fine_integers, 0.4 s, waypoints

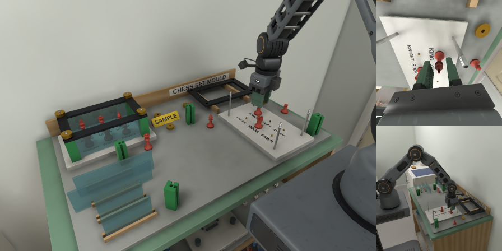R 496 -157 83, 0 2 -100, 24 -97 -2, 31. Base. Camera 11 418 495, 70 -41 -58, -52 -85 -1
49644,-15730,8327,-30946,-3799,-101,3064,0,0,0

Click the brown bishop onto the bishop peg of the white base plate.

50461,-12347,14133,-30997,-3809,-115,3065,0,0,-1
